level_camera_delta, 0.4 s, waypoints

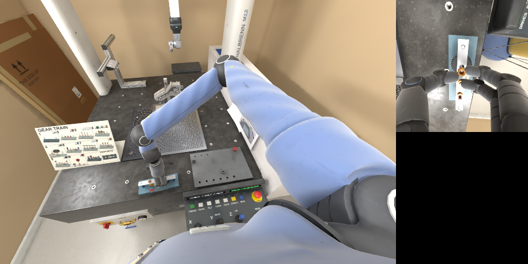R -208 782 335, 0 100 0, 21 0 -98, 7, tips 0 -18 159, 15 15 161, -15 9 159. Base. Camera 873, 0 75 66, 100 0 0

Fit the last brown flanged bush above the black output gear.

R500504500500500500493t500503498i500495498m500501500 B500500500
